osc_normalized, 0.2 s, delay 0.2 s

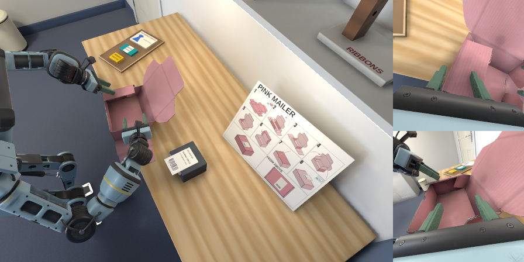R 534 -104 849, 20 95 -23, 98 -21 -1, 72. L 492 102 866, 63 -3 -78, 6 -99 9, 54. Base. Camera 482 -763 1694, 26 48 -84, 88 -47 0

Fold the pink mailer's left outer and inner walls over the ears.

[-0.066, 0.017, -0.022, -0.003, -0.043, 0.011, -0.31, 0.000, 0.000, 0.000, 0.000, 0.000, 0.000, 0.02, 0.000, 0.000, 0.000]
